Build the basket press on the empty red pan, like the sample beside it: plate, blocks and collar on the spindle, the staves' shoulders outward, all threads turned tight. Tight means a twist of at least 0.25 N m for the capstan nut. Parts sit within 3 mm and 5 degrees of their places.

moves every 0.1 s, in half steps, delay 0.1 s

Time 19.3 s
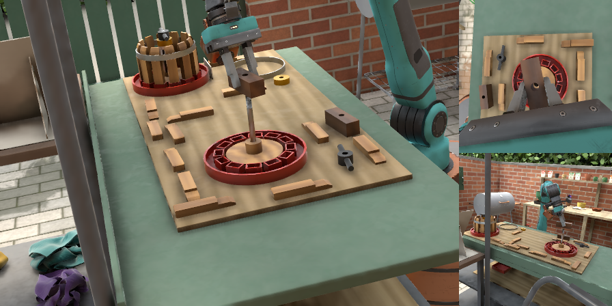C526 R498635611520590461411500455034

hold
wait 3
R504498502
R504500502
R504506502
R504508502
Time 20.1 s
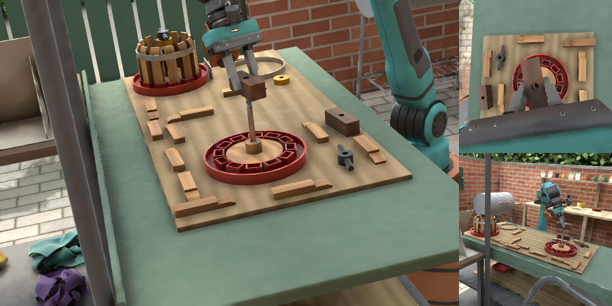C526 R498637611520590461410500455034

R501512503
hold
R501504503
hold
R504498502
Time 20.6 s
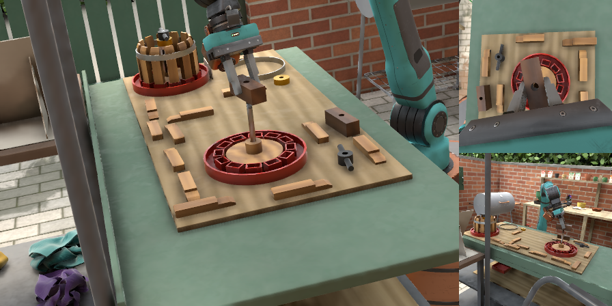C526 R498639611520590461410500455034

hold
hold
R502518501
R501540503
R502572501
R501590503
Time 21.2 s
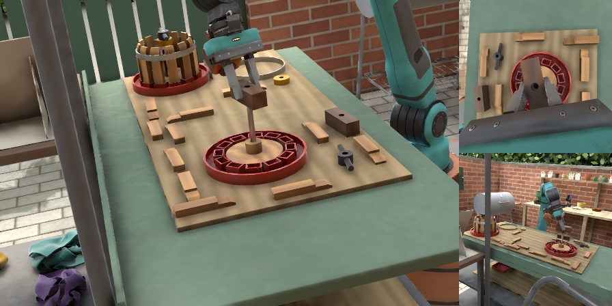C526 R498643611520590461411500455034

R503598504
R503594504
R504578502499500502500
R502558501
R502536501
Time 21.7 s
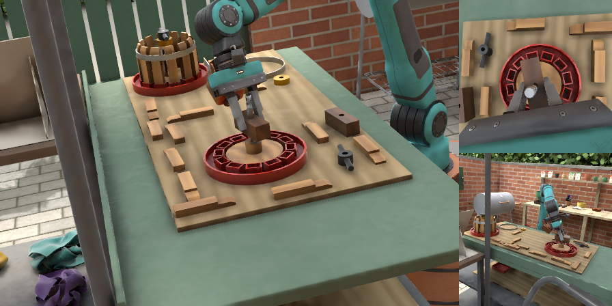C526 R498660611520590461411500455034

hold
hold
hold
hold
R503496504500500500512
hold
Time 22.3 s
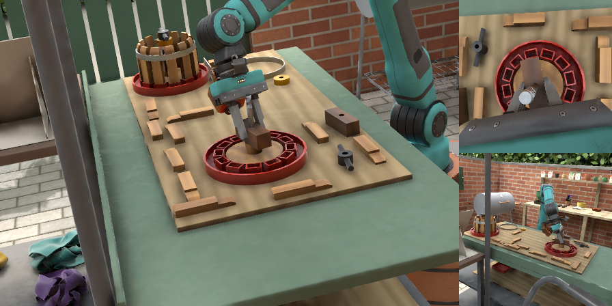C526 R498664611519590461411500455034

hold
R502496501
R501494503
R499484506
R496468516
R501444534499502502500
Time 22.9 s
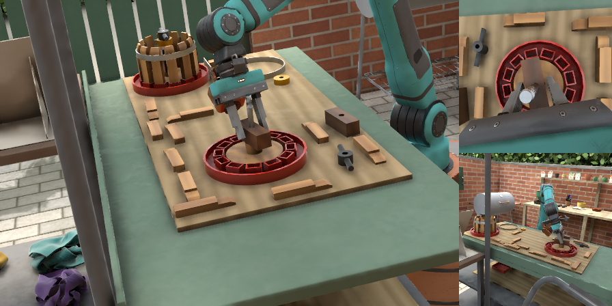C526 R498664611519590461411500455046

R512426553501504503500
R546428579503510504500
R582444596504514504507
R617468602505514504500
R638486598506514505500
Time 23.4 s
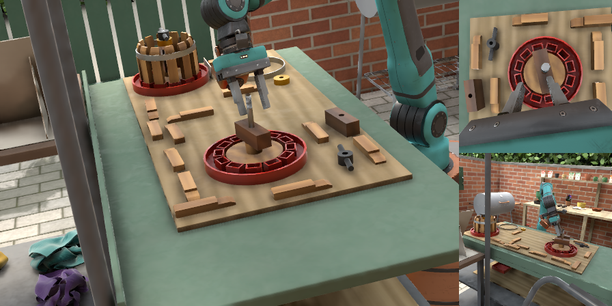C526 R502653621517590461409499459046

R650502586507510505500
R659514571507506505500
R661532556507502503500
R656548544508498501500
R634562531509496499500
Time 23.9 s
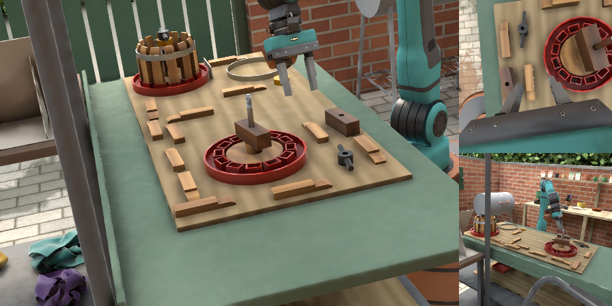C526 R530653637511592463406497465053

R603564522510496497500
R564556512
R534544507
R514528503
hold
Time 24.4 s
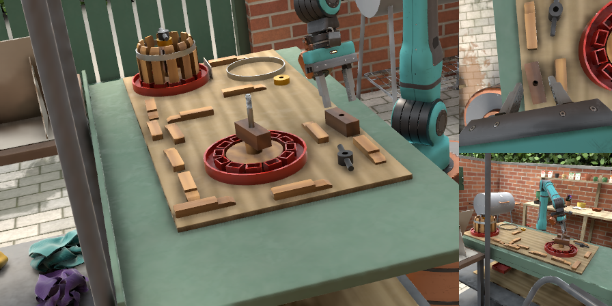C526 R549664641512594468407500463053

R503504503
hold
hold
hold
R501508503
R501520503
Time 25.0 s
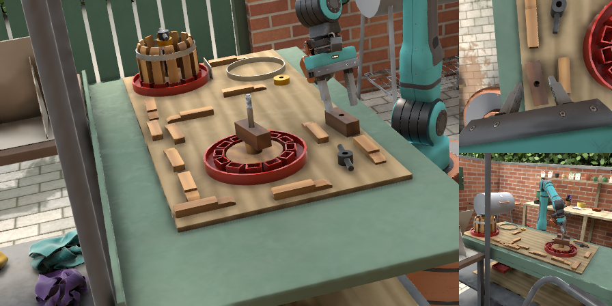C526 R549667641513594468407500463053

R501540503
R501550503
R501548503
R501534503
R502518501
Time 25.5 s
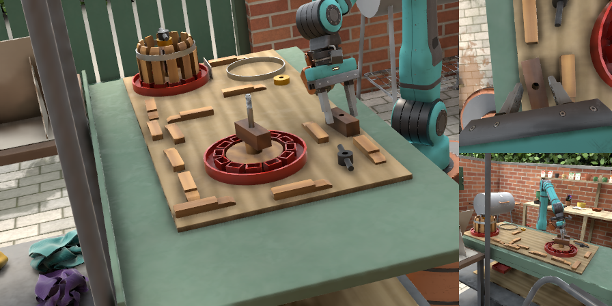C526 R549674641513594468407500463053

hold
hold
R502498501500500500460
R501498503500500500460
R501498503500500500460
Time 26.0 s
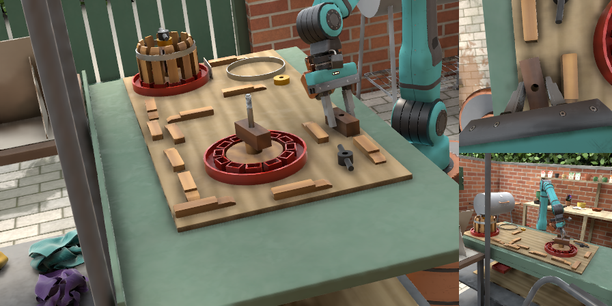C526 R549676641513594468407500463034

hold
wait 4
R502482501
R500464500
R484436492
R463416479
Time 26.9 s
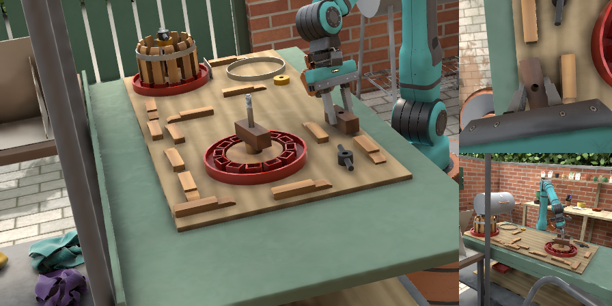C526 R549674641513594468407500463034

R428406459501498498500
R401404441
R381406431501496496500
R373408425501494498500
R369408425500494500500
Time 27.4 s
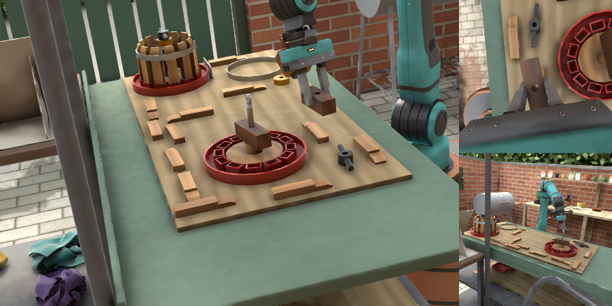C526 R533657632514594470408502462034

R369408424499492502500
R369408424
R375412427497492503500
R388426436
R409444449497494503500
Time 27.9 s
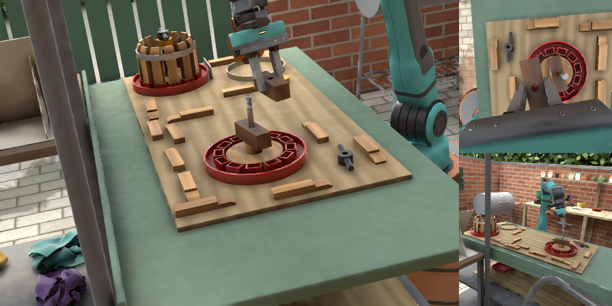C526 R508640617515594470409501458034

R439472464
R468494480
R487506491
hold
hold
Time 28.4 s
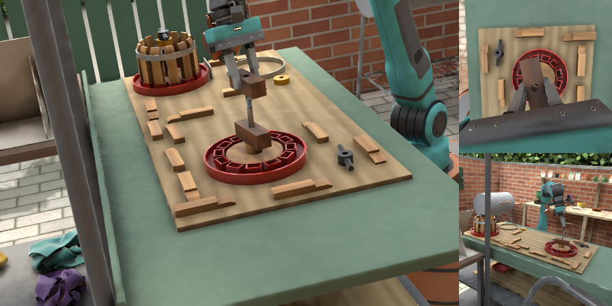C526 R498636611515594470410500456034

hold
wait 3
R502500501
R502502501499498502500
R502506501
R504510502
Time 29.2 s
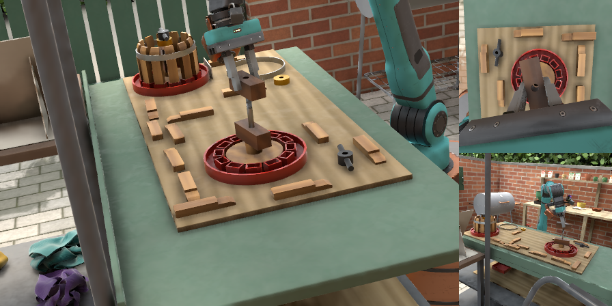C526 R498637611515594470410500456034

R503512504
hold
hold
hold
R502498501
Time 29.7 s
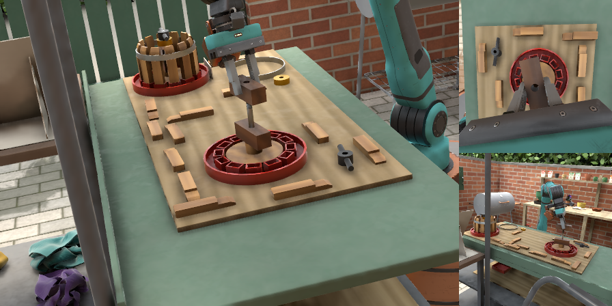C526 R498639611515594469411499455034

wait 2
R504518502
R503540504
R503566504
R502578501
R502574501
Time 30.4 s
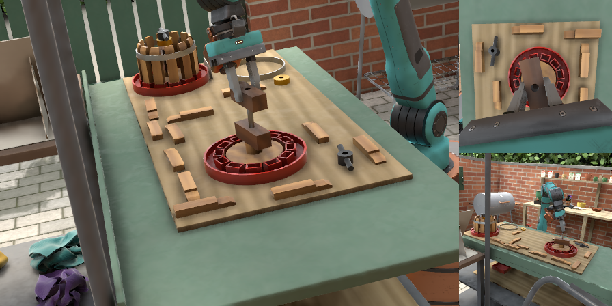C526 R498644611515594469411499455034

R502558501
R501536503
hold
hold
R504498502
